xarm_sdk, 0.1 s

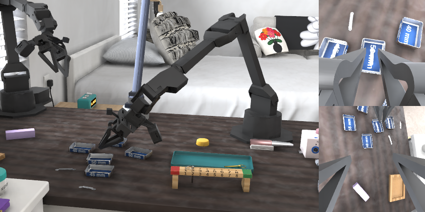R 313 -146 945, 34 46 -82, 92 0 39, 66. L 439 46 771, 20 -62 -76, -95 -32 1, 19. Camera 1508 486 1203, -93 -24 -26, -26 97 2
right.set_servo_cartesian([312.6, -146.3, 945.1, 154.6, -25.3, 101.5])
right.set_gripper_position(850)
left.set_servo_cartesian([439.2, 46.0, 771.3, 179.5, -40.6, -71.3])
left.set_gripper_position(243)

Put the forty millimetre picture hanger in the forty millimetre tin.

right.set_servo_cartesian([312.7, -146.4, 945.2, 154.6, -25.2, 101.6])
left.set_servo_cartesian([439.5, 45.2, 765.1, 179.5, -39.5, -71.3])
